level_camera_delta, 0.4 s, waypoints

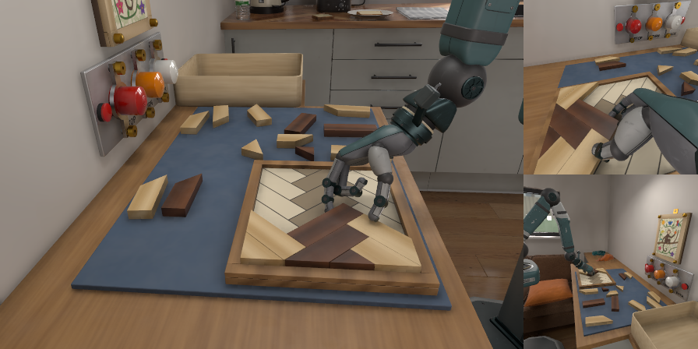R 125 337 504, -25 75 -61, -78 22 59, 37, tips 15 11 124, 16 82 125, 7 44 74. Base. Camera 382, -1 48 88, 100 2 0

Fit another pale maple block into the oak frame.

R499480501500500500499t500500500i500500500m500500500 B500500500
